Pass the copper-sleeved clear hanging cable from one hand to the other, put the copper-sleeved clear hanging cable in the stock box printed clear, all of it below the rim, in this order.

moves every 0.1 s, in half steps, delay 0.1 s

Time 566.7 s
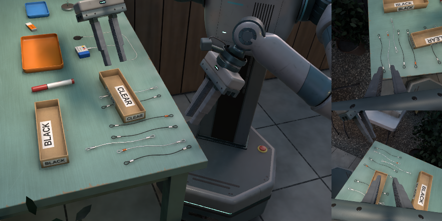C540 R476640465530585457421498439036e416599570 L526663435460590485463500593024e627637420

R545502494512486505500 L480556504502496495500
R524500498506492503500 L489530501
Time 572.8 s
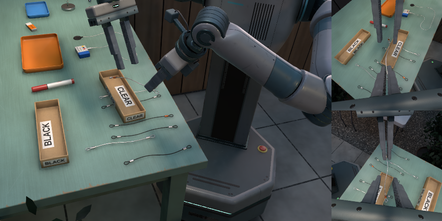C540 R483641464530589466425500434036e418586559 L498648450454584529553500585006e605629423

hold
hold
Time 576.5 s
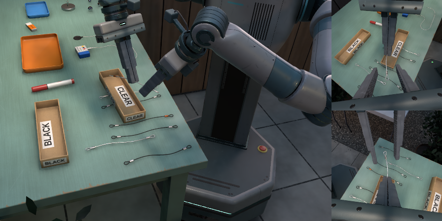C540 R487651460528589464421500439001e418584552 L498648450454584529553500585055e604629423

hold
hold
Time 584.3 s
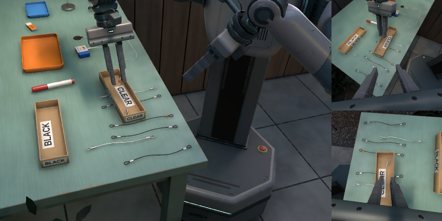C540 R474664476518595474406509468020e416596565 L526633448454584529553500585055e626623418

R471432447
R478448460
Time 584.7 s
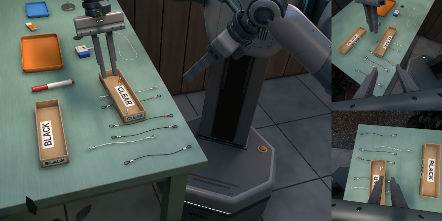C540 R469652467518595475406509468020e417588560 L525633447454584529553500585055e626623418

hold
hold
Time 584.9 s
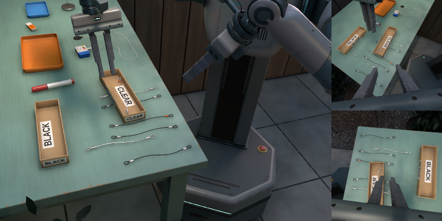C540 R468650466518595475406509468020e417587559 L525633447454584529553500585055e626623418

hold
hold
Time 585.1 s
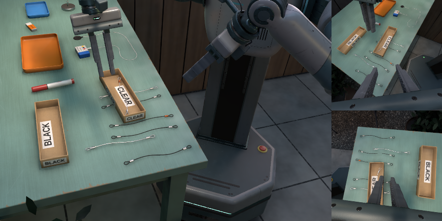C540 R467650465518595474406509468020e417587559 L526633447454584529553500585055e626623418

hold
hold
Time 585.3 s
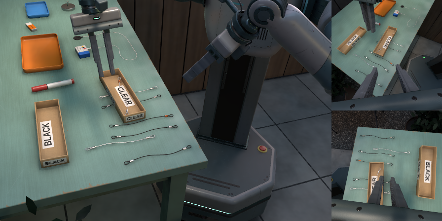C540 R467650465518595474406509468020e417587559 L526633447454584529553500585055e626623418

hold
hold
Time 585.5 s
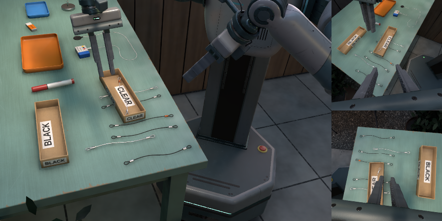C540 R467650465518595474406509468020e417587559 L526633447454584529553500585055e626623418

hold
hold
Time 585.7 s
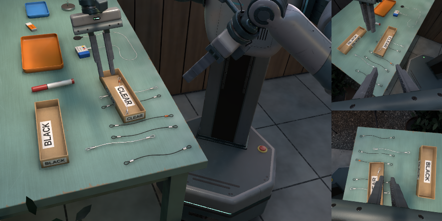C540 R467650465518595474406509468020e417587559 L526633447454584529553500585055e626623418

done
